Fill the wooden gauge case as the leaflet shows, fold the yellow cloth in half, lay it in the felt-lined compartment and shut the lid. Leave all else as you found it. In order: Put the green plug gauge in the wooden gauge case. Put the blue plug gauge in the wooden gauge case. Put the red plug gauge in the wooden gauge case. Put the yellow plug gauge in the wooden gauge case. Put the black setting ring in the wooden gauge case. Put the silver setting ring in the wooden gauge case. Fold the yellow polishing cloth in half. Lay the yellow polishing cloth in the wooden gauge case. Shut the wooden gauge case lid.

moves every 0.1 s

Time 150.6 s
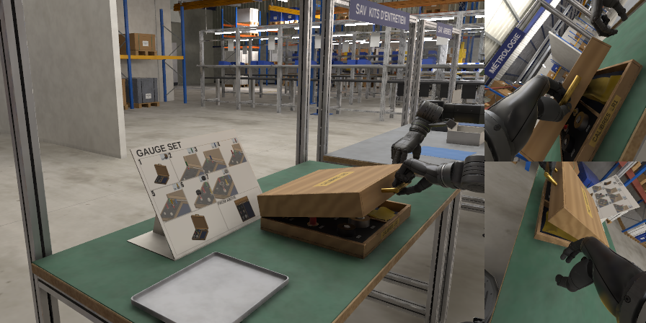C513 R638588593500600500413499452034t515522624i523571625m506572625r490540566l479539560e693546677 L603584516448576540522557421000t517454622i523439624m506452623r490457556l478458551e697557438

L509537493498501498500
L507530495498501498500
L505524496
L504519497
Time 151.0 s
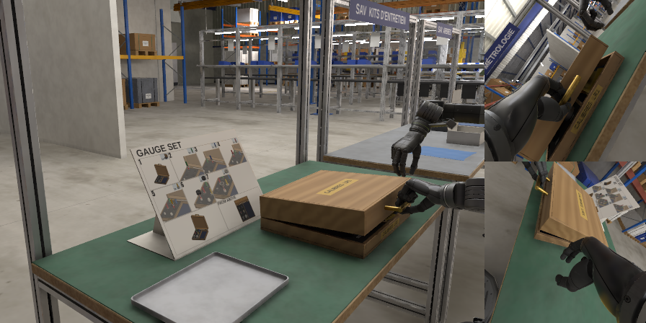C513 R638588593500600500413499452034t515522624i523571625m506572625r490540566l479539560e693546677 L606596515450577540523556420000t517454622i523439624m506452623r490457556l478458551e700563439

L503515498498501499500t500488495
L503512498
L502509498
L502505499
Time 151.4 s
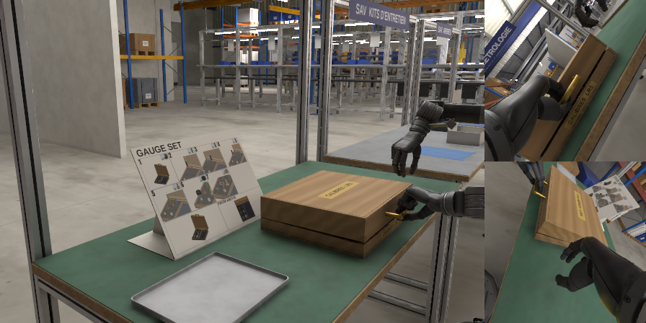C513 R638589593500600500413499452034t515522624i523571625m506572625r490540566l479539560e693546677 L606600514451578539523555420000t518452621i523438624m506453623r490457556l478458551e700565439

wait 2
L502500499t499491496m499504498
L502499499t499496498i500502499m500502499
Lt500501500i500499500m500499500
L503499499t500501500i500499500
L503498499t499502500i500498500m500498500
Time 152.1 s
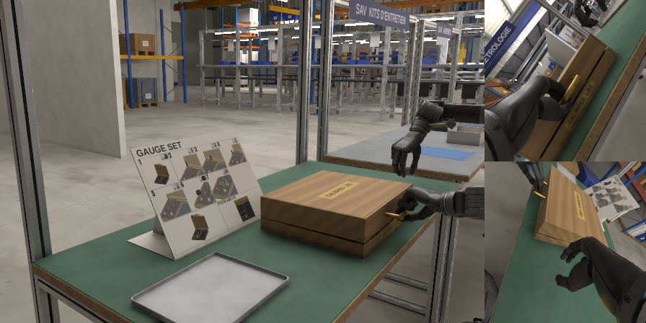C513 R638588593500600500413499452034t515522624i523571625m506572625r490540566l479539560e693546677 L606600514451578539523555420000t519454622i523436624m506451623r490457556l478458551e701564439

L503498499t499502500i500498500m500498500
Lt499506500i500497500m500495500r500500501
L503498498t497517501i500489500m500482500r500503503l500501501
L506493496t497525502i500481500m500474500r500502506l500502505
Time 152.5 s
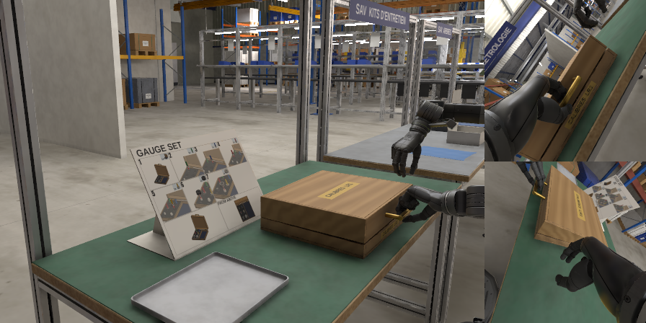C513 R638588593500600500413499452034t515522624i523571625m506572625r490540566l479539560e693546677 L607599514451578539523555419009t518461622i523431625m506443624r490458557l478459551e701564439

L509486493t497525502i500479501m499469499r500501504l500501504
L514478490t499521501i500483500m500480500r500500503l501501506
L517471487i500492500m500492501r500500502
L514465490t500506500i500499500l501501504
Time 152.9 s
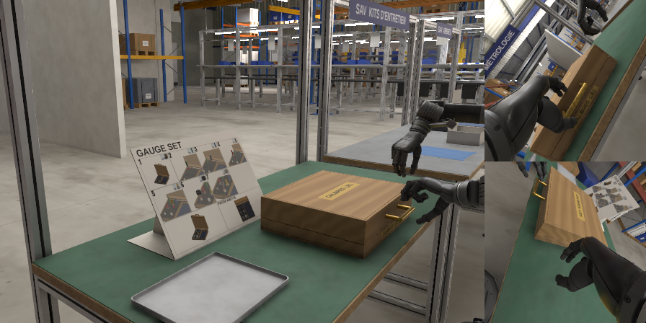C513 R638588593500600500413499452034t515522624i523571625m506572625r490540566l479539560e693546677 L612591509451578539523554419063t515489624i524408625m506414624r490460562l479461557e709561440

L508460495i500503500m500502501r500500502l500500502
L503458499i500504500r500500502
L501458500i500505500r500500502e499482497
L501464500i500505500r500500502
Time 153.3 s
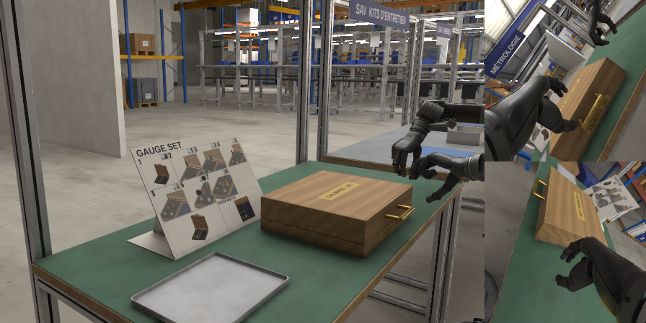C513 R638588593500600500413499452034t515522624i523571625m506572625r490540566l479539560e693546677 L614574508451578539523554419062t515491624i523412625m506416625r490460564l479461559e712555439

L501473500
L501485501
hold
L500499501
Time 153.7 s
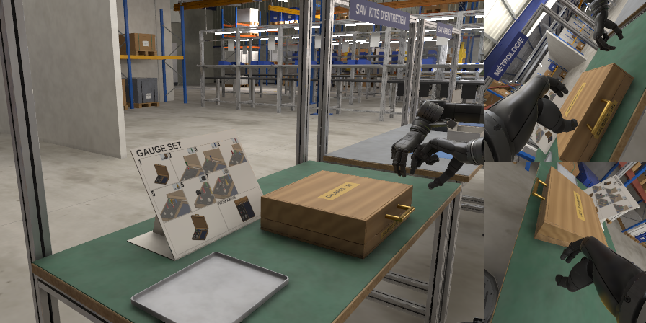C513 R638588593500600500413499452034t515522624i523571625m506572625r490540566l479539560e693546677 L615567508451578539522554419060t515491624i523416625m506416625r490460566l479461559e711552439

hold
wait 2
L499499501
L498500501
hold
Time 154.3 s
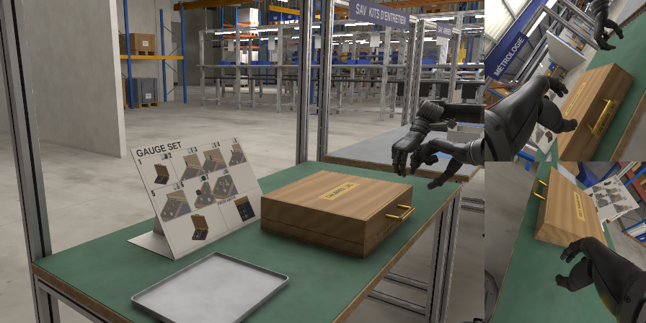C513 R638588593499600500413499452034t515522624i523571625m506572625r490540566l479539560e693546677 L614567507451578539522554419060t515491624i523416625m506416625r490460566l479461559e711552439

hold
hold
hold
hold
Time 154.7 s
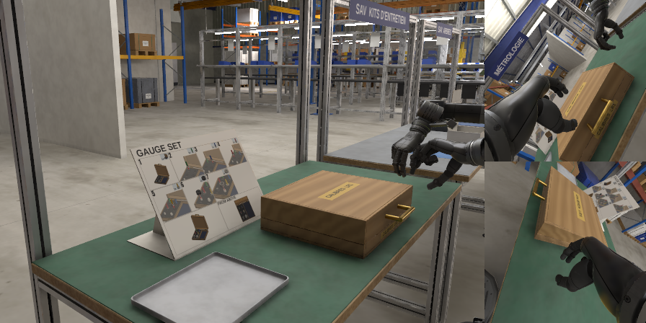C513 R638588593499600500413499452034t515522624i523571625m506572625r490540566l479539560e693546677 L614567507451578539522554419060t515491624i523416625m506416625r490460566l479461559e711552439

hold
hold
hold
